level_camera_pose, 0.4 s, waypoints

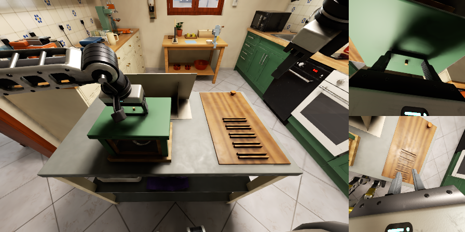R 298 140 316, 7 93 36, 81 -27 53, 28. L -148 292 315, 0 94 35, -100 0 1, 80. Base. Head -5 46. Camera 507, 0 71 70, 100 0 0
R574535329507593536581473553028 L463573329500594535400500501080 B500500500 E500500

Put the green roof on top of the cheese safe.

L463573329500594535400500501102 E501500
